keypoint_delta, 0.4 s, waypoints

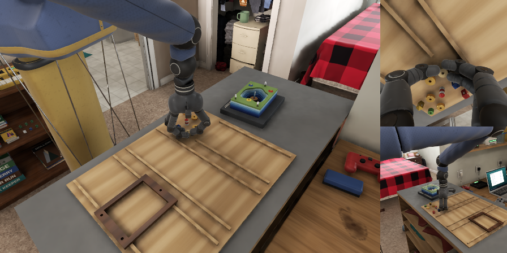R -29 561 651, 1 100 0, -100 1 -6, 8, tips 0 -19 159, 15 4 158, -15 18 161. Camera 1438, -2 63 78, 100 4 0

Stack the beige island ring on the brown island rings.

R500486500493500501508500501t500505497i500500500m500493497
